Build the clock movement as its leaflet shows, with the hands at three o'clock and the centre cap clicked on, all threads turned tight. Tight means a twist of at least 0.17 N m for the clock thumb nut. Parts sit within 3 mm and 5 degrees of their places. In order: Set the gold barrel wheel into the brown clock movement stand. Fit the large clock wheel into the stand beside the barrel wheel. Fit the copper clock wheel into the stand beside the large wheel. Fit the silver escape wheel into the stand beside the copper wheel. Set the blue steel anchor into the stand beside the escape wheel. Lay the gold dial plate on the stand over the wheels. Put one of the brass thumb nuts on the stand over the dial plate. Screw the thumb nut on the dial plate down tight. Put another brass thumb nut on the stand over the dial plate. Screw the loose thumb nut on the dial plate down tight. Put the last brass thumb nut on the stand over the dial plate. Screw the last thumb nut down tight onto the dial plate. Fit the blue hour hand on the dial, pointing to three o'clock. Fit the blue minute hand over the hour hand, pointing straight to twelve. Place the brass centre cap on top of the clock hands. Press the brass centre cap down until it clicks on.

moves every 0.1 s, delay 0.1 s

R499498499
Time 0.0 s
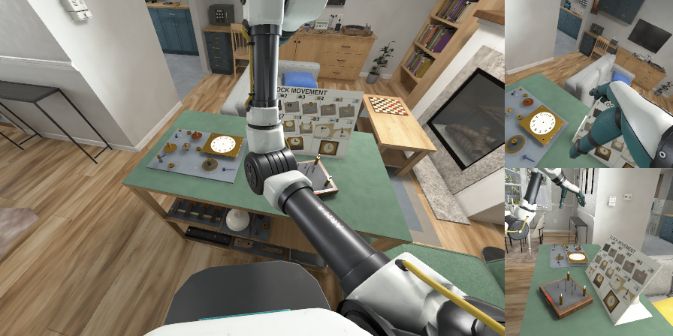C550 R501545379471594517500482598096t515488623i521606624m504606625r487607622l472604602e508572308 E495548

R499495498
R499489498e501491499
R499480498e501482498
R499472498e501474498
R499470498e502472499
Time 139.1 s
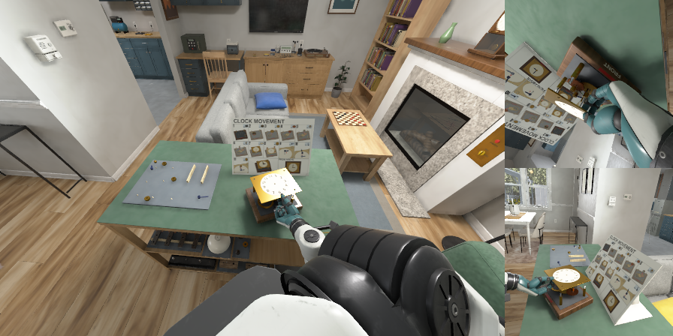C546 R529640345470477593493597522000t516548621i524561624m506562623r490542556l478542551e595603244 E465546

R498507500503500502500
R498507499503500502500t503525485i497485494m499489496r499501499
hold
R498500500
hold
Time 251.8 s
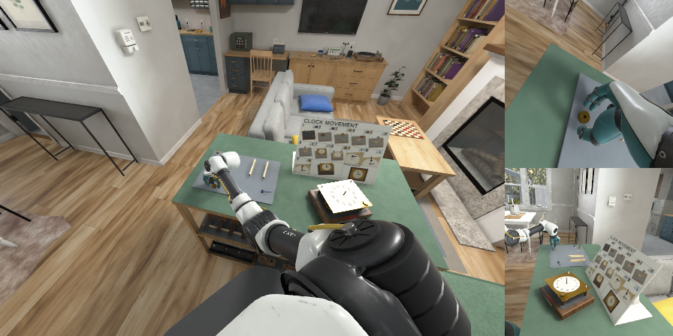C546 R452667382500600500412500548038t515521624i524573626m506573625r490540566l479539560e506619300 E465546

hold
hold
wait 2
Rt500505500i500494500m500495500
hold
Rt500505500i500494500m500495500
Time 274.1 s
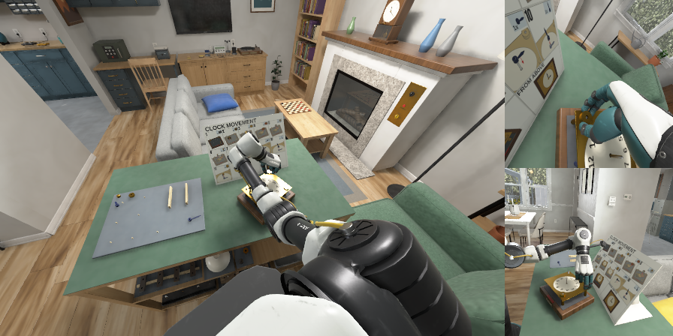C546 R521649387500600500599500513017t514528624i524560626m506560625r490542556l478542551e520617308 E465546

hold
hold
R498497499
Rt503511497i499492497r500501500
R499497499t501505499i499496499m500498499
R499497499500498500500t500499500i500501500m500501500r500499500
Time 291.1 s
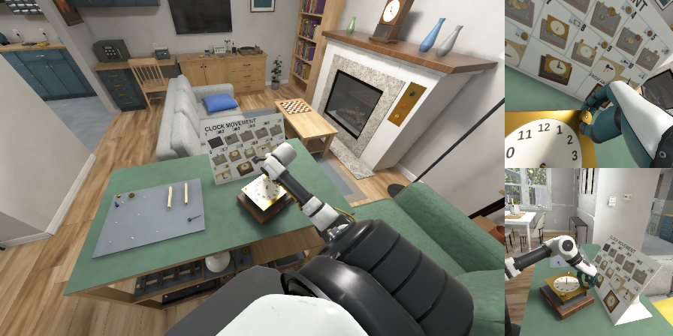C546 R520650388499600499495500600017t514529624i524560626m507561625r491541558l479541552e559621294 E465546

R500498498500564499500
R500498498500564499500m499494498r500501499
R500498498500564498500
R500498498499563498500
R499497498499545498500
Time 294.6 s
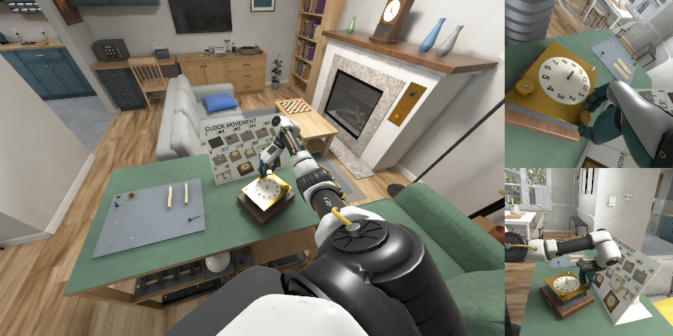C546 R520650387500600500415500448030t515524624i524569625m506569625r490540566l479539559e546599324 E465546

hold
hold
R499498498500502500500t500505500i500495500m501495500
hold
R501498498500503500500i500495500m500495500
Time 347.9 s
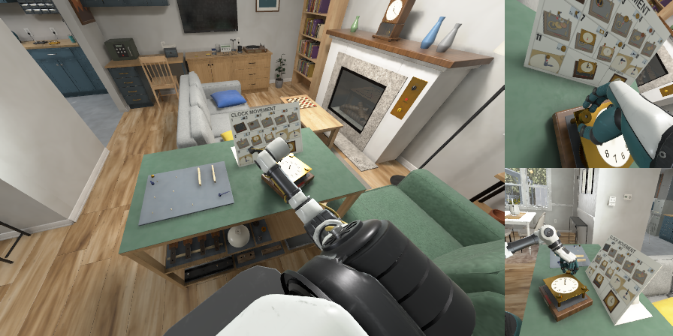C546 R523649396501600500491501600030t515525624i524569625m506569625r490541565l479539560e561617300 E465546

R499498499500450502500r500499501
R499498500500454502500
R500498500499456501500
R500497500499456501500
R500497500499456501500
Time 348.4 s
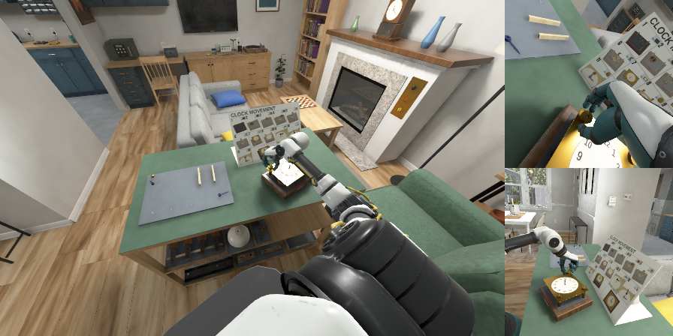C546 R523649395501600500419501558030t515525624i524569625m506569625r490540566l479539560e569605309 E465546

R499497500499456501500
R499498499500456501500
R499498499500456500500
R498497497500468500500
R498496497499484500500
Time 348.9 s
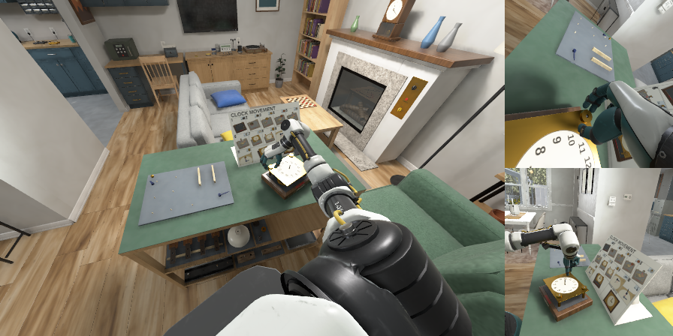C546 R523649396500600500400500493030t515525624i524569625m506569625r490540566l479539560e554600321 E465546

R501498497
hold
R500498498
Rt500504500i500495500m500496500
R499498499501501500500
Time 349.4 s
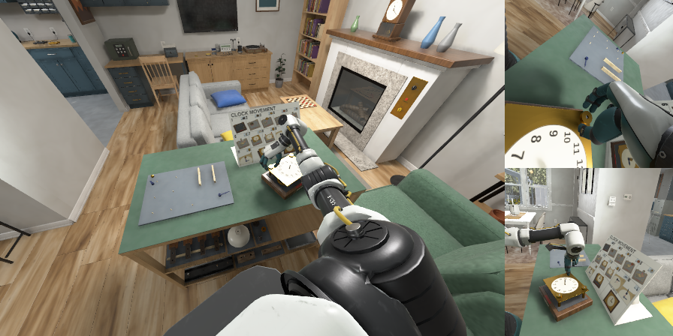C546 R523649395500600499402500479029t515525624i524569625m506569625r490540566l479539560e549597325 E465546

R499498498501502500500t500504500i500495500m500496500
R500498498500503500500t500499500i499495500m500496500
R500498498500503500500i500495500m500496500
R500498498500503500500i500495500m500496500
R500498498500508500500i500499500m500496500
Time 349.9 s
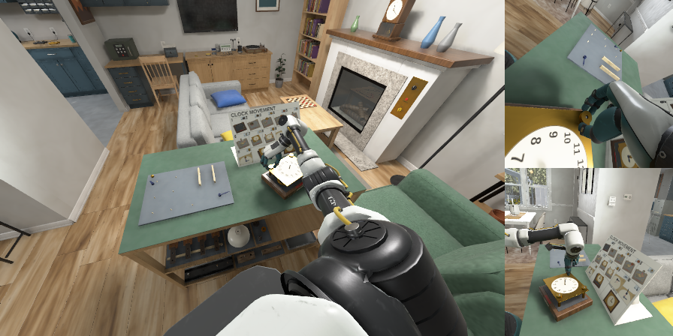C546 R523649395500600500402500483021t515526624i524562626m506563625r490540566l479539560e550598324 E465546

R501498499500523500500m501496500
R502498499500538499500t500501500i499499500m501500500
R501498498501545500500t501507499i499495499m500498499l500500499
R501498498501546500500t501512497i499492497m499495497r500500497l500500497
R500498498501545501500t501514496i499491497m499493497l501500497
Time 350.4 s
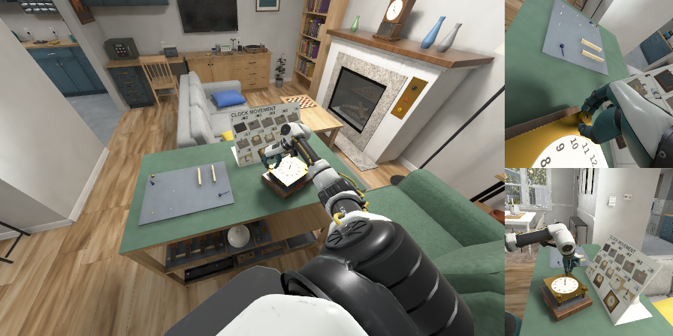C546 R523649395501600500406501535019t515528624i524561626m507562626r490540566l479539559e567604311 E465546

R500498499501545501500m500492497r500500497
R500498499501545500500t502511497r500500497l501501498
R500498499500547500500i498491497l501500498
R500498499500551500500r500500497l500500498
R500498499500555499500m499492496r500500497l500500498
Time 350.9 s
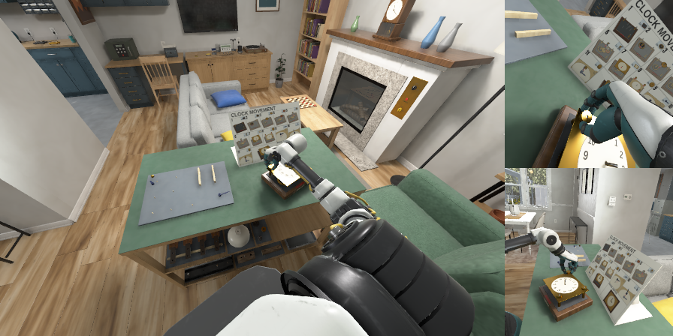C546 R523649395499600500461500592017t515529624i525561626m507562626r490540561l479540555e565614301 E465546

R500498499500557499500
R500498499500559499500r500501497l500501498
R501498499500559499500
R500498498500558499500
R500498498499558499500t501512497m500494498r500501499l500501499
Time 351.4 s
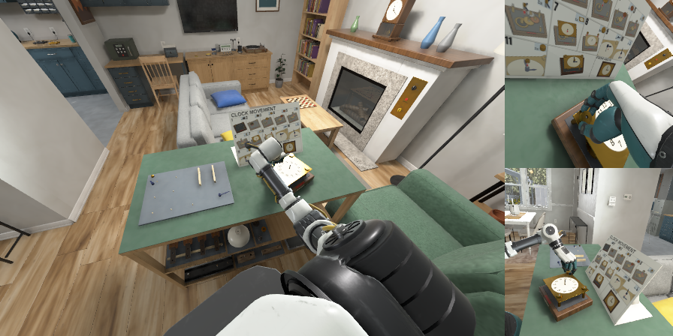C546 R524649396499600500557501582017t515529624i524560625m506561625r490541557l479540552e535621303 E465546

R500498498499558499500
R500498498499559499500
R500498498500555499500t501513497r499501499l500501499
R500498498500546499500
R500498498500539500500
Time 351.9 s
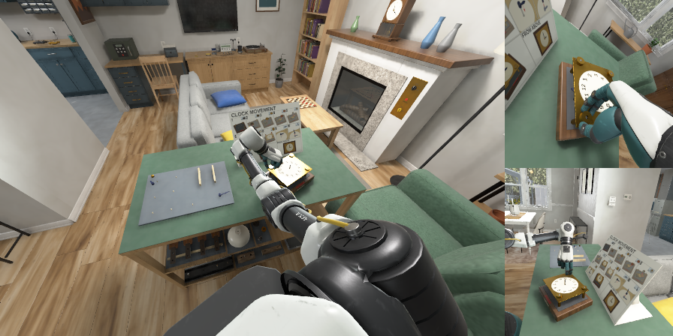C546 R524649396500600500600500505017t515528624i524559625m506561625r490542556l478542551e518609316 E465546

R500498498500533500500
R500498498500520500500
hold
hold
R499498498500499500500t503512497i498494498m500494498r500501500
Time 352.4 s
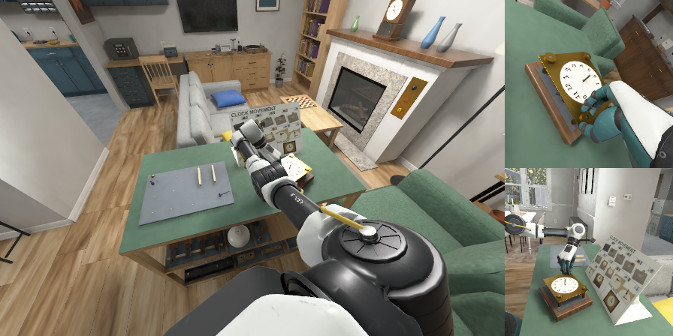C546 R524649395500600500592500460017t514529624i524559625m506561625r490542556l478542551e512595326 E465546

R499498498500495500500t501505499i499497499m500497499
R499498498500483500500t500499500i500501500m500501500r500499500
R500498498500471500500t500497500i500502500m500502500r500499500
R500498498500463500500t499495500i500504500m500504500
R500498499501455500500t500495500i500508500m500507500r500499502l500499501
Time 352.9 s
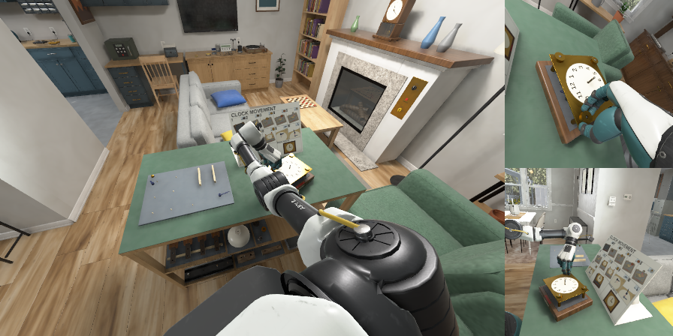C546 R524649395500600500599500487022t515526624i524562626m506563625r490542556l478542551e516606318 E465546

R500498499501447500500t500497500i500508500r500499506l501497503
R500498498500442500500t501501500i500504500m500503500r500499505l501498506
R500498498500441500500l501499504
R500498499501441500500r500500502l500500502
R499498499501441500500r500500502l500500502
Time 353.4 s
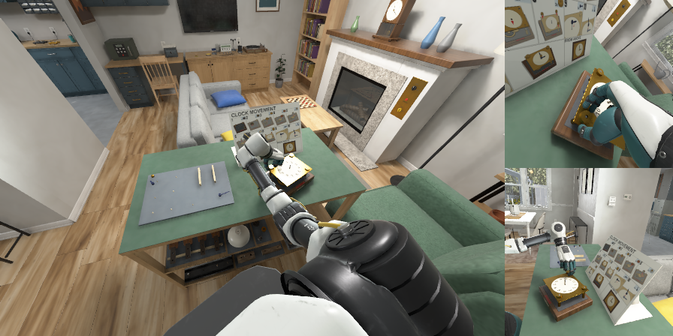C546 R524649396500600499575500566030t515524624i524569626m506569625r490541561l479540556e531620305 E465546

R499498499500442500500
R499498499500442501500r500500502
R499498499500443501500r500500502l500500502
R499498499500445501500r500500502
R499498499500449501500r500500502
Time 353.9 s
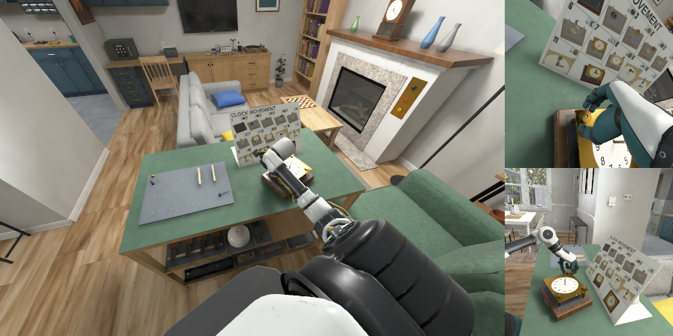C546 R523649396501600500482500598029t515525624i524569626m507569625r490541564l478540558e561617300 E465546

R499498500499454501500
R499497500499456501500l501499501
R500497500499456501500
R501498500499456501500
R500498500499456501500
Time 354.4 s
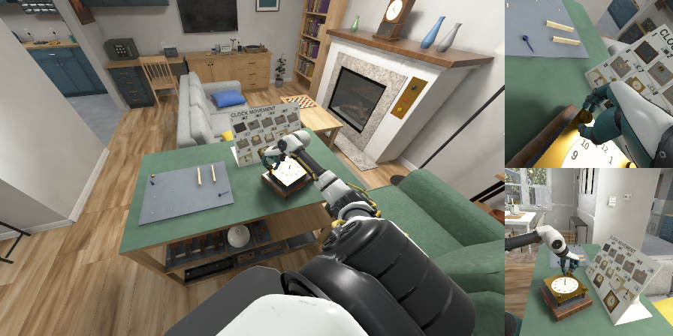C546 R523649395501600500411501545029t515525624i524569626m506569625r490541566l479539560e567604312 E465546

R499497499500456501500
R499497498500456500500
R498497497500468500500
R497497497499485500500
hold
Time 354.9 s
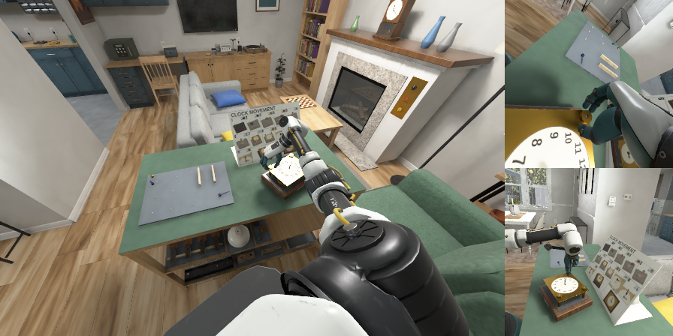C546 R523649395500600500402500481029t515525624i524569626m506569625r490541566l479539560e550598324 E465546

R501497498
hold
Rt500504500i499494500m500495500
R499498499500501500500
R499498498500502500500t500504500i500494500m500495500
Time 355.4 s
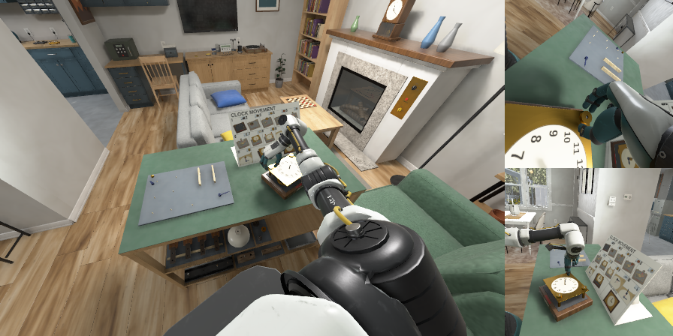C546 R523649395500600500402500480025t515527624i524566626m507567625r490541566l479539560e549597325 E465546

R500498498501503500500t500499500i500494500m500495500
R500498498501503500500i500494500m500495500
R500498498500502500500i500496500m500495500
R500498499500508500500t500505499i500498499m500499499l500500499
R501499499500524500500t501511498i499496498m500497498r500500498l500501498
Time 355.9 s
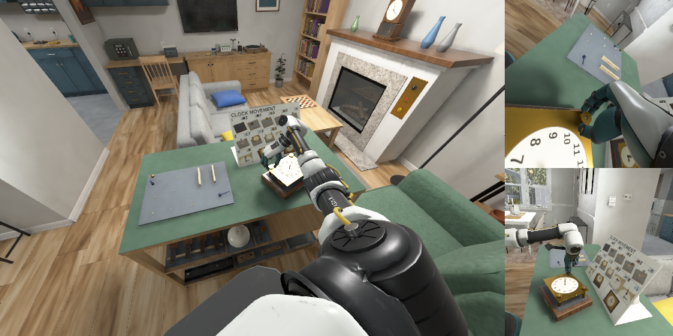C546 R523649395500600500401500483020t515526624i524560626m507561626r490541566l479539560e551598324 E465546

R502499499500538500500t501517496i499494497m499495497r500500497l501500497
R501498498500545500500i498492497l501500497
R500498498501545500500t502513496m499493497r500500497l501500497
R499498498501545500500t502512497i498491497r500500497
R499498499501545500500l500500498
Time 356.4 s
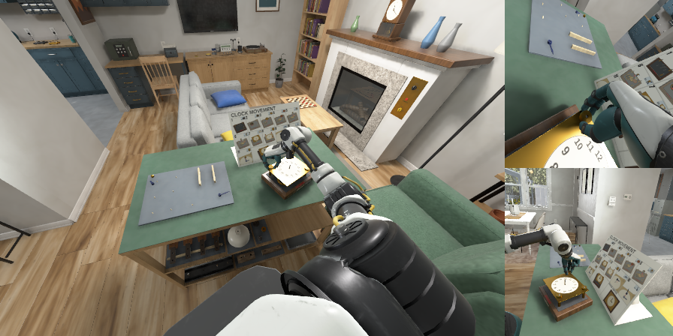C546 R523649395501600500413501549017t514530624i524561626m506562625r490540562l479539556e569605308 E465546

R499498499500545501500r500500497l500500498
R500498499501547500500
R500498499501550500500r500501497l500501498
R500498499500554499500
R500498499500556499500
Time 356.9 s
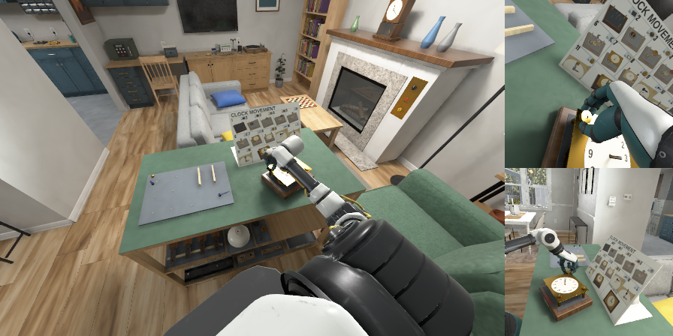C546 R523649396499600500477500597017t515529624i524561625m506562625r490541558l479540553e560617300 E465546

R500498499500559499500r500501498l500501499
R500498499500559499500
R500498499500559499500
R500498498500559499500r499501499l500501499
R500498498499559499500
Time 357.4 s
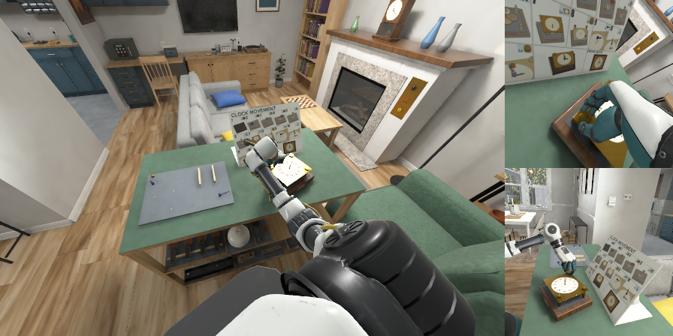C546 R524649396499600500571501570017t515529624i524560625m506561625r490542556l478541552e531620305 E465546

R500498498499559499500
R500498498499555499500
R500497498499547499500
R500497498499541499500
R500497498500534499500
